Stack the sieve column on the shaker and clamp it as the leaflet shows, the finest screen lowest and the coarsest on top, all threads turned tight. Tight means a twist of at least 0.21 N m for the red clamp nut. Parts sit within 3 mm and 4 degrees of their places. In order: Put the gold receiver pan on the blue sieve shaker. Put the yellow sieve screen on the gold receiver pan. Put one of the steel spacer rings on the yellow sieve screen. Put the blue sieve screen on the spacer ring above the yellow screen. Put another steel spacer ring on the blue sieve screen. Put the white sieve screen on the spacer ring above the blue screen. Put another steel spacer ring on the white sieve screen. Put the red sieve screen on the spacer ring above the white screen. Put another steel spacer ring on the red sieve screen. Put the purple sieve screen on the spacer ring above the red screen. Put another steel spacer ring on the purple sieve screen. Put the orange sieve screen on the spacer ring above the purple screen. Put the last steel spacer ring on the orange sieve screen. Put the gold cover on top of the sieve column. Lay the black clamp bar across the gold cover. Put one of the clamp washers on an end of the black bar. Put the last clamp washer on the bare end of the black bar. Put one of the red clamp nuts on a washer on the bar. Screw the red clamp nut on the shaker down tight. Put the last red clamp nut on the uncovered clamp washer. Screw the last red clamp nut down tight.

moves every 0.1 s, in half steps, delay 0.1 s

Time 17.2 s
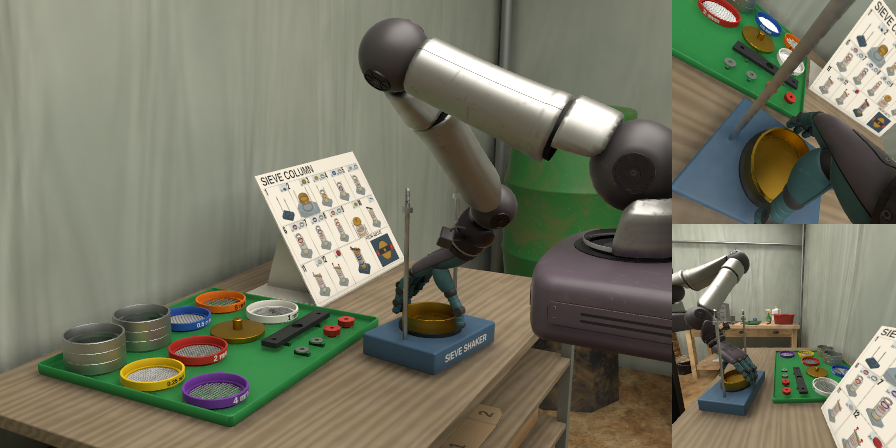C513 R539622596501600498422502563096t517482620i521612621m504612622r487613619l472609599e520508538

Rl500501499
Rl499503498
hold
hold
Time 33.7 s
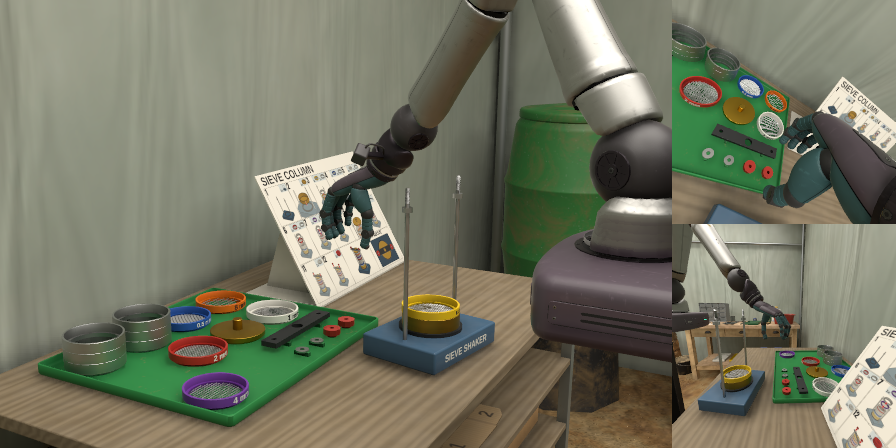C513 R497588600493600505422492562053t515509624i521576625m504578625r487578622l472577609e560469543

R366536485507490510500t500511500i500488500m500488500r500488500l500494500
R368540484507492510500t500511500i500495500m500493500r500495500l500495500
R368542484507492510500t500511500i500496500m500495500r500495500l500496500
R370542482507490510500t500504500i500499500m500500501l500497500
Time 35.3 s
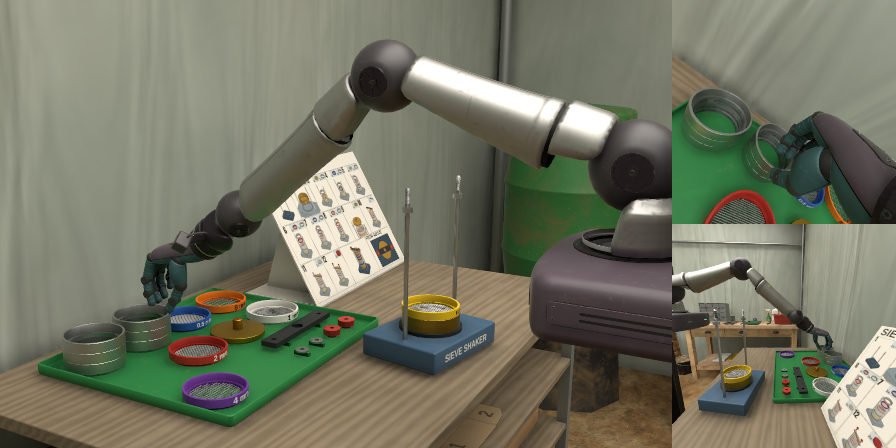C513 R421615591478597512416474547020t515529625i521564626m504564625r487565622l472567609e517517540

hold
hold
hold
hold
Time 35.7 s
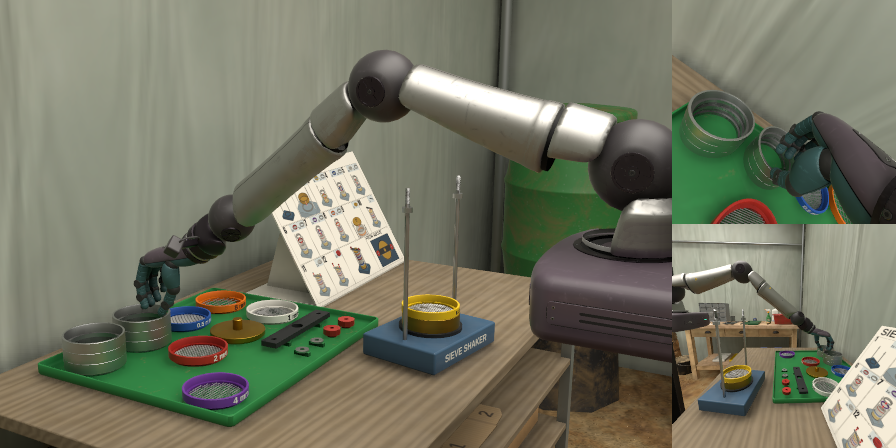C513 R420616591477597513416474547020t515529625i521564626m504564625r487565622l472567609e517518540

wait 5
R504504499
R504510499
R504524499
R502532499
R502534499
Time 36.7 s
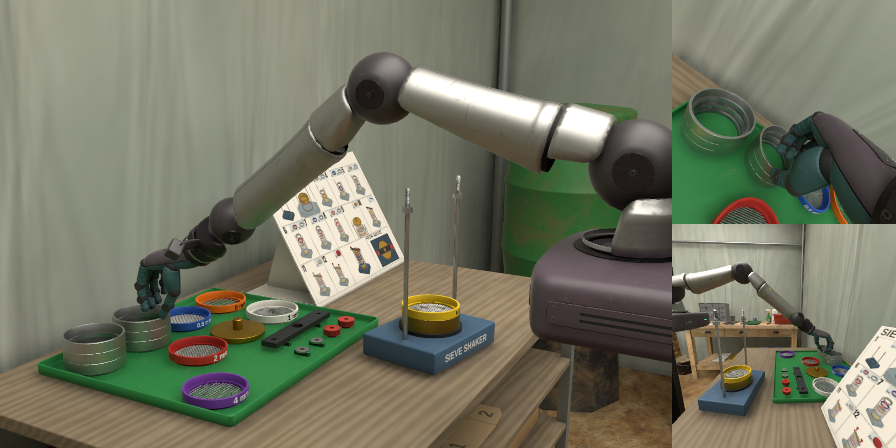C513 R420618591477597513416474547020t515529625i521564626m504564625r487565622l472567609e516520539

R502528499
hold
hold
hold
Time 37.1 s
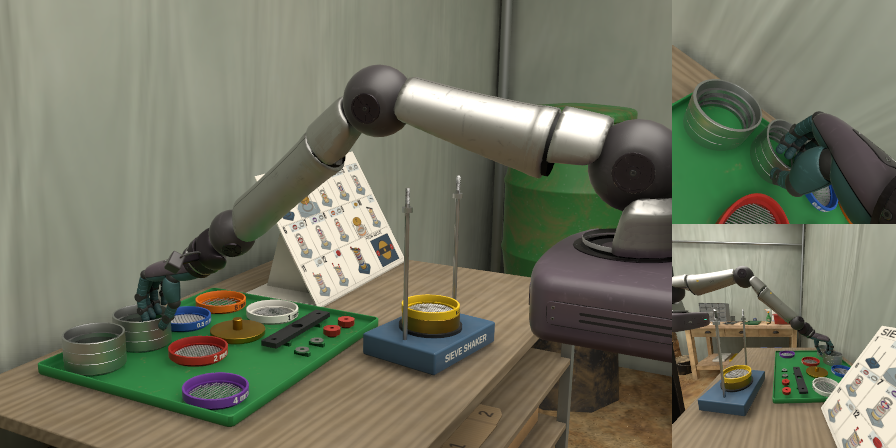C513 R420623591477597513416474547020t515529625i521564626m504564625r487565622l472567609e515524538

R503500500t500506500i500494500m500495500r500495500l500495500
hold
Rt500506500i500493500m500495500r500494500l500495500
Rt500506500i500493500m500495500r500494500l500495500
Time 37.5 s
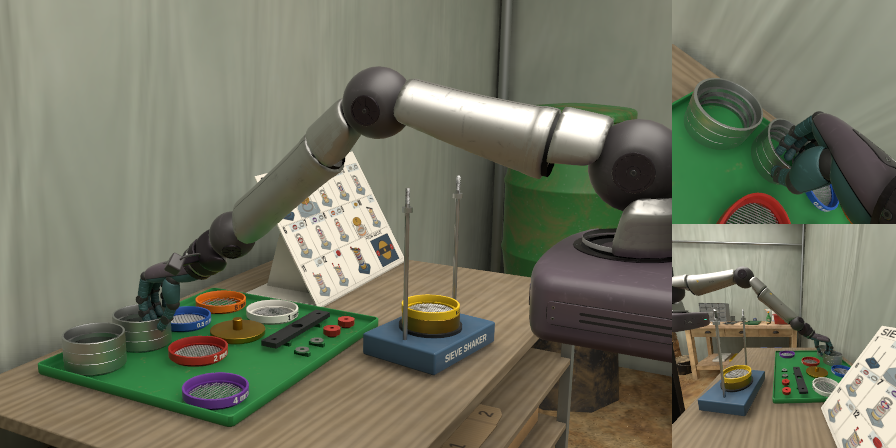C513 R420623591477597513416474547010t515534625i521559626m504560625r487561622l472563609e515524538

Rt500506499i500493499m500495500r500494500l500495500
Rt500501499i500498499m500495500r500494500l500495500
Rm500495500r500495500l500495500
Rt500504499i500497499m500500499r500499499l500493500
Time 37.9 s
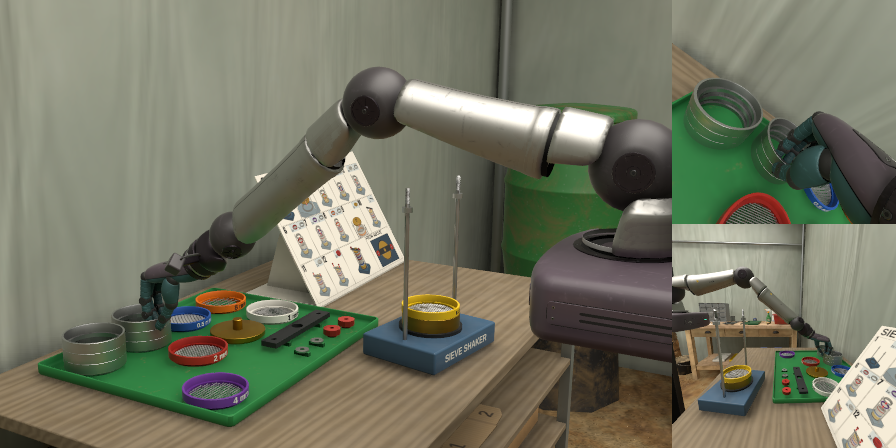C513 R420623591477597513416474547004t515536625i521555626m504554625r487554622l472557609e515524538

Rt500509498i500494499m500501499r500498499
Rt501514496i500492498m500500499l501497500
R504496499t501514496i499491497
R503490500
